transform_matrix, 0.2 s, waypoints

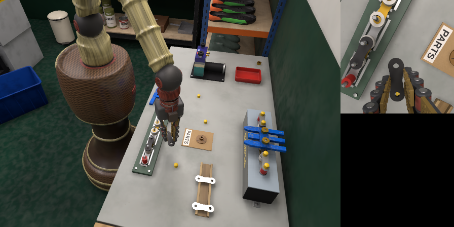R 468 -403 910, 0 -1 -100, 89 46 0, 21. Base. Camera 562 -970 1623, -11 69 -72, 99 16 0
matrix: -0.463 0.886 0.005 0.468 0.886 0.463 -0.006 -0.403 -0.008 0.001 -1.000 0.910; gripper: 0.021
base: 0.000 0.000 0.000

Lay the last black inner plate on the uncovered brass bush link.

matrix: -0.315 0.949 0.003 0.445 0.949 0.315 0.002 -0.378 0.001 0.003 -1.000 0.912; gripper: 0.000
